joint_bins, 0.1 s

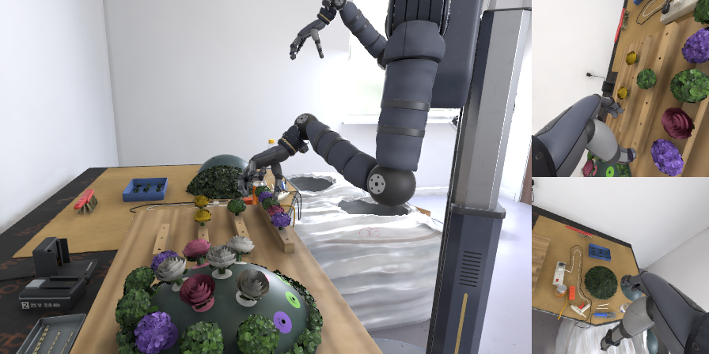R joints 68 77 -28 114 81 -98 30, 456 -393 603, 0 0 -100, 100 0 0, 96, tips 15 -12 123, 21 106 124, 4 106 125, -13 107 122, -28 104 102. L joints 0 9 -36 116 -38 -95 25, 418 170 200, -3 48 -88, -99 -11 -2, 68, tips 15 -5 124, 24 -88 125, 6 -88 125, -10 -40 66, -22 -39 60. Torso joints 837. Base. Camera 71 1004 471, 36 -90 -24, -93 -37 1

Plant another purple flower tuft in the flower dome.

129 127 128 128 128 127 128 255 128 128 128 128 128 128 128 128 128 128 128 128 128 128 128 133 120 124 119 129 131 129 181 128 128 128 128 128 128 128 128 128 128 128 128 128 128 128 127 128 128 128
